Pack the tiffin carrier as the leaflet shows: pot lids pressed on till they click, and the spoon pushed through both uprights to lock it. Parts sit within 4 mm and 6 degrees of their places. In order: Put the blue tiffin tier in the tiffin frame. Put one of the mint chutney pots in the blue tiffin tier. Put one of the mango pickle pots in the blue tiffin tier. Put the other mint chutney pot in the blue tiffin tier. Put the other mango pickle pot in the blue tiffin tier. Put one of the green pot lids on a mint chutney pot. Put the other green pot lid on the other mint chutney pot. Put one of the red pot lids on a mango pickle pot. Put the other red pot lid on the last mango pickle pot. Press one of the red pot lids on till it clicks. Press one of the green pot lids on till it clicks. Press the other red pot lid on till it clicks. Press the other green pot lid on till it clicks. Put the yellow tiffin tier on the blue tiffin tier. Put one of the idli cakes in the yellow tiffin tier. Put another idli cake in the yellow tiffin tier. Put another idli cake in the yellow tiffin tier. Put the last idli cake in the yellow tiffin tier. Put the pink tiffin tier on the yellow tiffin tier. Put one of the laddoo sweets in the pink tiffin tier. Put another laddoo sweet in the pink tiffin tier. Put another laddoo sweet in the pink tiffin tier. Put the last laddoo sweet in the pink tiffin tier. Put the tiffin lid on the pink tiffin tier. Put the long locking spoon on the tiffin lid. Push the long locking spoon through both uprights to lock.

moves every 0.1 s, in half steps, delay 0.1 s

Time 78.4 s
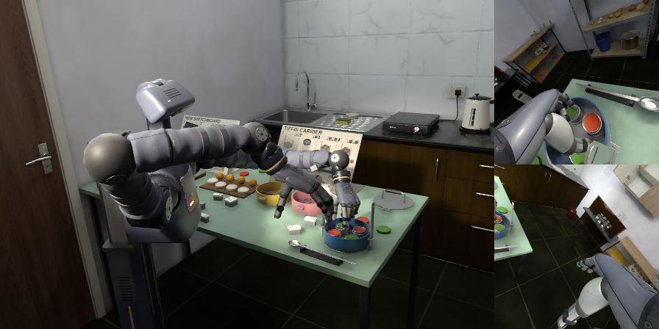C519 R525610468500600500599500490096t515488623i521606624m504606625r487607622l472604602e433555426 L571670566485599497474499597042t515492624i515414626m506456574r490459564l478460558e511632636

L546490515503464495500e501482507
L546492515504464495500r500501501l500500501
L545492517504462495500l500501501
L545494517504462495500r500501501
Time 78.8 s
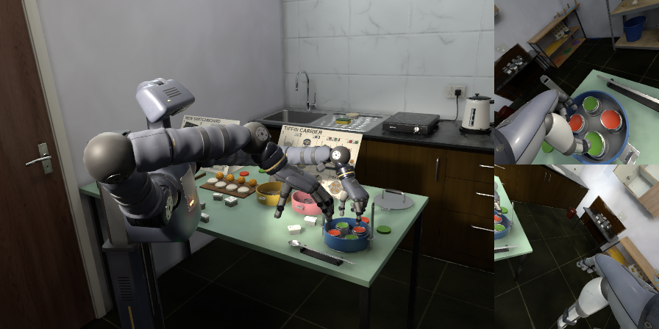C519 R525610468500600500599500490096t515488623i521606624m504606625r487607622l472604602e433555426 L581668570488599496449497586043t515493624i515414626m506456574r490459565l478460559e512629637

L545498517504464495500
L546500515503464495500
L546502515503464495500
L546504515504462495500
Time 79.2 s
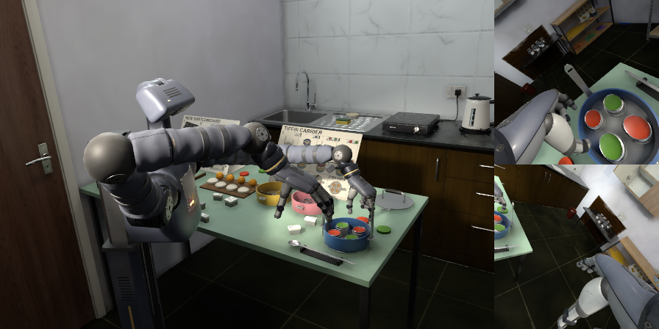C519 R526610468500600500599500490096t515488623i521606624m504606625r487607622l472604602e433555426 L591668573492600496427497569043t515493624i515414626m506456574r490460566l478461560e513627636

L546508515504462495500
L545510517504464495500
L545514517504464495500
L546514515504464495500
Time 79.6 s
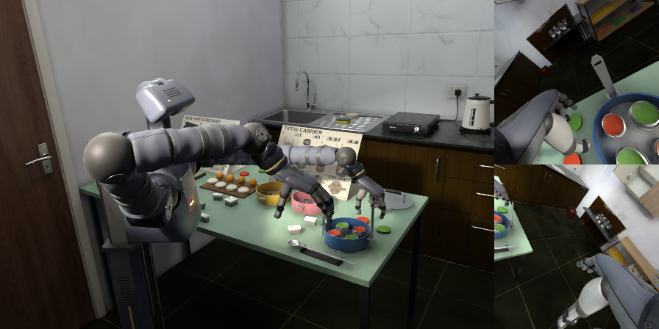C519 R526610468500600500599500490096t515488623i521606624m504606625r487607622l472604602e433555426 L601670577496600497411497546043t515493624i515414626m506456574r490460566l478461560e515626633

L546514515504464495500
L544516514504464495500
L542522513504464495500
L533530511504472497500
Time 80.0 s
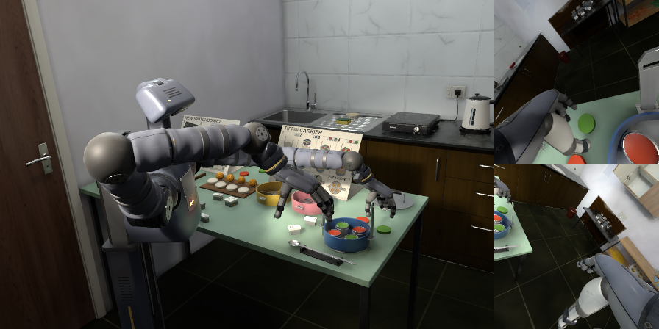C519 R526610468500600500599500490096t515488623i521606624m504606625r487607622l472604602e433555426 L611673580499600499402499521043t515493624i515414626m506456574r490460566l478461560e517626626

L519538507501484498500e505506476
L507534503
L502518501
hold
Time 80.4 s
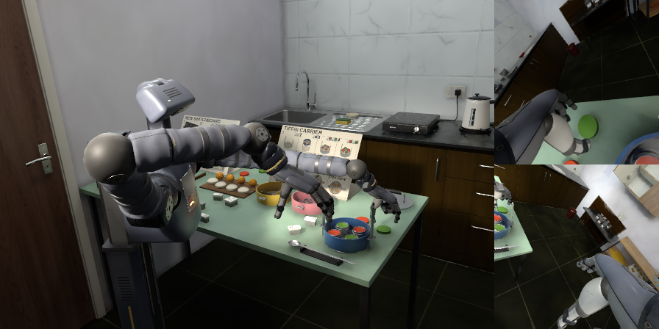C519 R526610468500600500599500490096t515488623i521606624m504606625r487607622l472604602e433555426 L615680581500600500401500510043t515493624i515414626m506456574r490460566l478461560e519627620

hold
hold
hold
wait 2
L500520500
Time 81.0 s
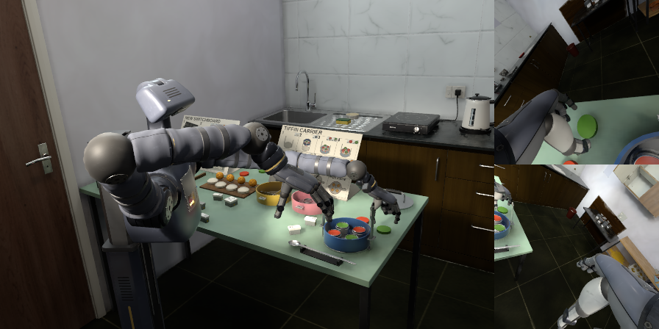C519 R526610468500600500599500490096t515488623i521606624m504606625r487607622l472604602e433555426 L615680581500600500401500511043t515493624i515414626m506456574r490460566l478461560e519627619

L500538500
L500538500
L499526502
L499514502
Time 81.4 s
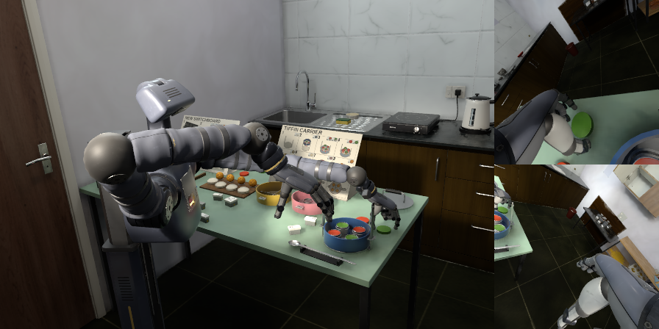C519 R526610468500600500599500490096t515488623i521606624m504606625r487607622l472604602e433555426 L615687581500600500401500511043t515493624i515414626m506456574r490460566l478461560e518630618

hold
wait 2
Lt500495500i500505500
hold
hold
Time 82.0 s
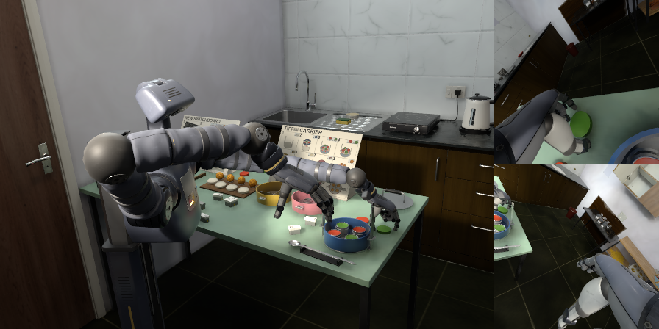C519 R525610468500600500599500490096t515488623i521606624m504606625r487607622l472604602e433555426 L615688581500600500401501511041t515491624i515416625m506456574r490460566l478461560e518630618

Lt500496500i500505500
Lt500496500
Li500505500
Lt500496500i500505500
Lt500496500i500505500
Lt500496500i500505500
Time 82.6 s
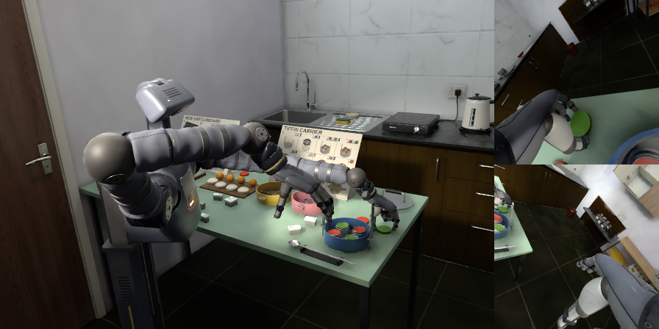C519 R525610468500600500599500490096t515488623i521606624m504606625r487607622l472604602e433555426 L615687581500600500401500511033t515486624i515420626m506456574r490460566l478461560e518630618

Lt500501500i500502500
Lt501494499i501506499
Lt501487498i502513498m500500497r500500497l501499498
Lt501482497i502518497
Lm500500497r500500497l501500497
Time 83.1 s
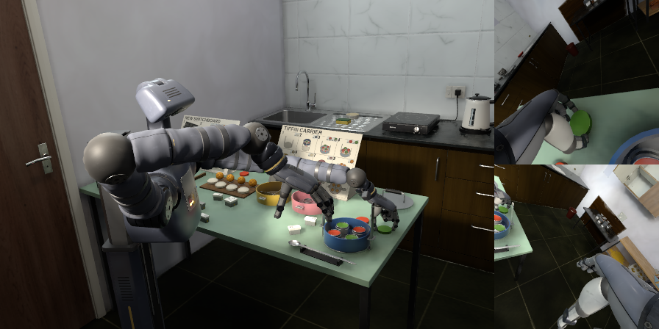C519 R525610468500600500599500490096t515488623i521606624m504606625r487607622l472604602e433555426 L615688581500600500401501511030t515484624i515423625m506456573r490460565l479461559e518630618

Lt501483498i502518497m500500497r500500497l501500498
Lm500500497r500500497l500500498
Lt501483497m500500497r500500497l500500498
hold
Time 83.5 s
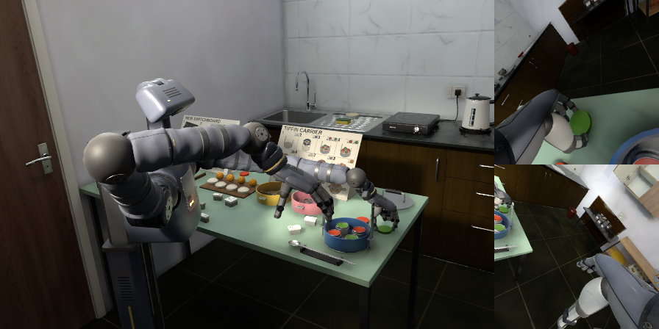C519 R525610468500600500599500490096t515488623i521606624m504606625r487607622l472604602e433555426 L615687581500600500401500511028t515483624i516423625m506456569r490460561l479460556e518630618

Lm500500497r500499497l500499498
L500490500
L500468500m500500497l500499498
L496438498m500499498r500499498l500499498
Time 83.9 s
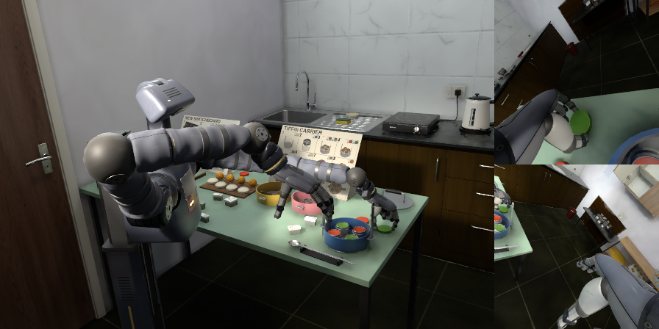C519 R526610468500600500599500490096t515488623i521606624m504606625r487607622l472604602e433555426 L615686581500600500401500511028t515483624i516423625m506456565r490459558l479460553e518630618

L491418496500498500500
L478410485502496501500e502460525
L464414472500494500500t502483497m500499499r499498499e500460529
L448430460500492500500
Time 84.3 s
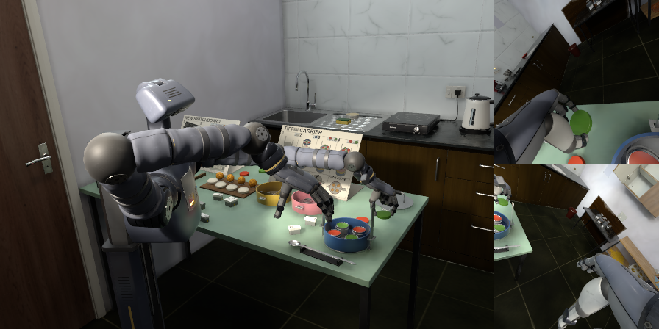C519 R526610468500600500599500490096t515488623i521606624m504606625r487607622l472604602e433555426 L612669579500600500400500508029t515483624i516423625m506455563r490458556l478459551e519624622

L434450452499490502500
L424468445501488503500
L420480441502486501500
L420490441500486500500
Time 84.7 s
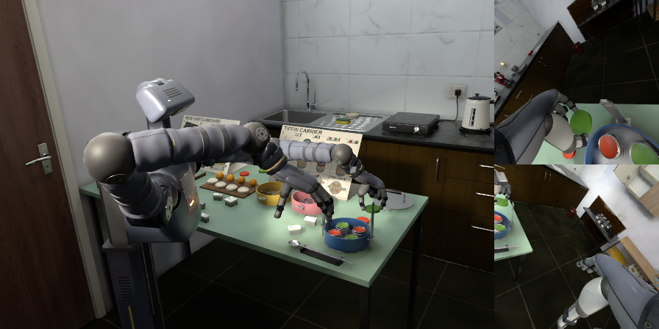C519 R526610468500600500599500490096t515488623i521606624m504606625r487607622l472604602e433555426 L598659568500600500400500500029t515483624i516423625m506454563r490457556l478459551e518620627

L420498441499486502500e502502490
L428518447499488502500e503504488
L442544458499490502500e502520486
L463558474
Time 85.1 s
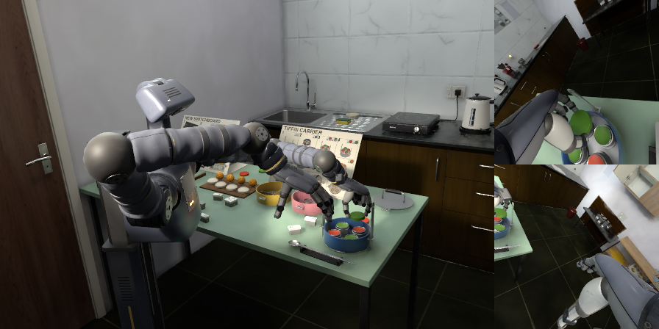C519 R525610468500600500599500490096t515488623i521606624m504606625r487607622l472604602e433555426 L582661557501600500400501491029t515483624i516423625m506454563r490457556l478459551e518620626

L484550488
L495534497
L498516499
L500504500
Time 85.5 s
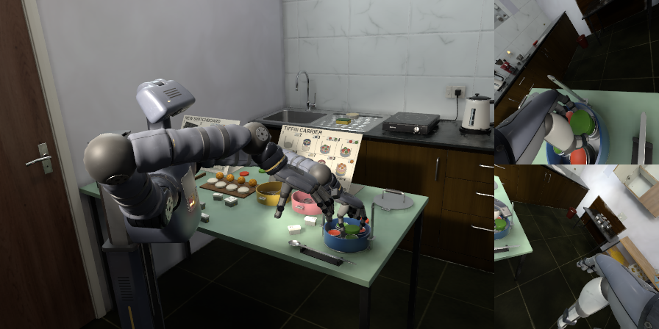C519 R526610468500600500599500490096t515488623i521606624m504606625r487607622l472604602e433555426 L578670554500600500401500489029t515483624i516423625m506454563r490457556l478459551e518626625

hold
hold
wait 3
L500514500
L499528502
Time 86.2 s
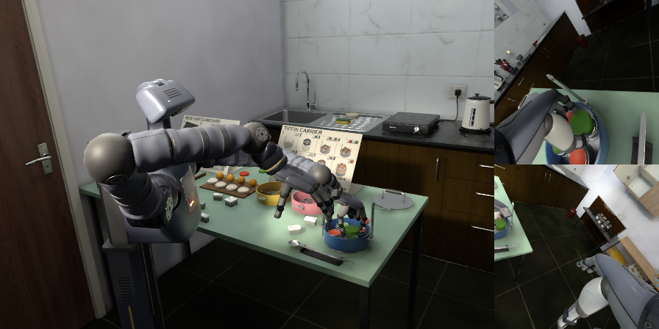C519 R526610468500600500599500490096t515488623i521606624m504606625r487607622l472604602e433555426 L578670554500600500401500489029t515483624i516423625m506454563r490457556l478459551e518626625

L499532502
L499524502
L500518500
L500516500
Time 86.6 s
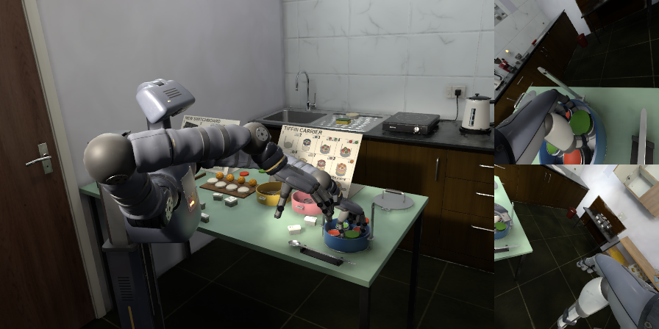C519 R526610468500600500599500490096t515488623i521606624m504606625r487607622l472604602e433555426 L578676554500600500401500489029t515483624i516423625m506454563r490457556l478459551e517629625

hold
hold
hold
Lt501491499i500509499
